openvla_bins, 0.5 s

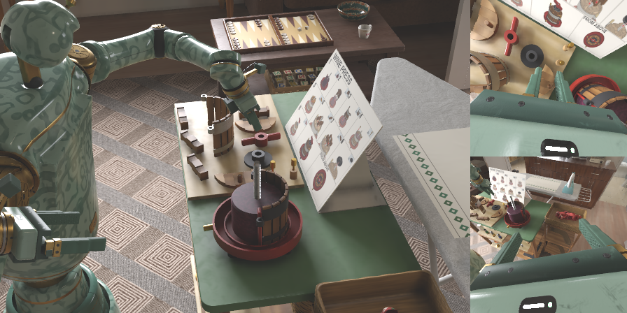R -245 120 1059, 83 4 56, 53 26 -81, 110. L 52 -91 1773, 36 65 66, 39 54 -75, 26. Base. Camera 1172, -3 -80 -60

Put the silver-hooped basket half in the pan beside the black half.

128 128 128 128 128 128 255 114 105 159 125 66 87 61 128 128 128
